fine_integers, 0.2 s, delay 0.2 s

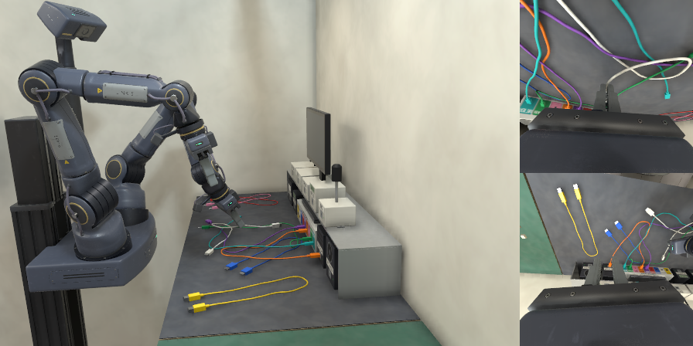R 397 -310 275, 30 6 -95, -20 98 0, 20. L 468 7 44, 46 19 -87, -37 93 0, 2. Base. Camera 447 -1372 521, 7 97 -22, 100 -8 -4
39739,-30980,27460,-2898,28156,436,1985,46813,708,4430,-4972,25761,1349,205,0,0,0

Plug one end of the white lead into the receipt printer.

39751,-30969,27465,-2898,28153,436,1985,46171,534,1955,-4972,25764,1365,1405,-12,2,0
